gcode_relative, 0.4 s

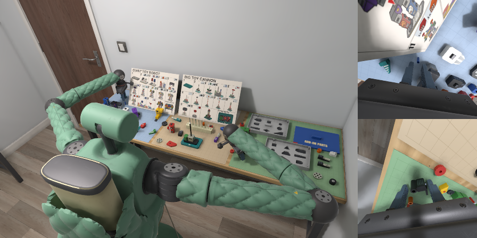R 513 -455 30, 19 -24 -95, 78 63 0, 50. L 840 525 63, -1 7 -100, -98 -18 -1, 21. Camera -435 -554 1058, 71 34 -62, 36 -93 -10

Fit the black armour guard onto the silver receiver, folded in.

T1 G91 G1 X-0.1 Y0.1 Z-0.7 A0.0 B0.0 C0.0 S30.4
